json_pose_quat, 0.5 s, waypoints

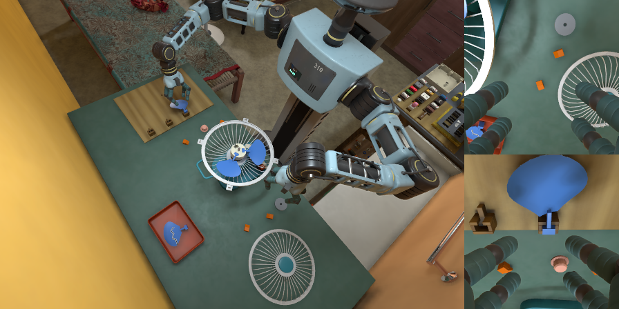R 477 -339 117, -2 33 -94, -100 -4 1, 40, tips 19 -28 131, 19 28 131, -19 28 131, -19 -28 131. L 463 270 299, 0 0 -100, -29 96 0, 56, tips 19 36 131, 19 -36 131, -19 -36 131, -19 36 131. Base. Camera 776 299 971, -34 -28 -89, -79 60 11
{"right": {"position": [0.477, -0.339, 0.117], "rotation": [0.115, -0.709, 0.685, 0.124], "gripper": 0.040, "thumb": [0.019, -0.028, 0.131], "index": [0.019, 0.028, 0.131], "middle": [-0.019, 0.028, 0.131], "ring": [-0.019, -0.028, 0.131]}, "left": {"position": [0.463, 0.270, 0.299], "rotation": [0.003, -0.148, 0.989, 0.002], "gripper": 0.056, "thumb": [0.019, 0.036, 0.131], "index": [0.019, -0.036, 0.131], "middle": [-0.019, -0.036, 0.131], "ring": [-0.019, 0.036, 0.131]}, "base": [0.000, 0.000, 0.000]}

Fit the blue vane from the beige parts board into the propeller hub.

{"right": {"position": [0.478, -0.341, 0.113], "rotation": [0.118, -0.709, 0.684, 0.122], "middle": [-0.019, 0.028, 0.132]}, "left": {"rotation": [0.002, -0.148, 0.989, 0.002], "middle": [-0.019, -0.037, 0.131], "ring": [-0.019, 0.037, 0.131]}}
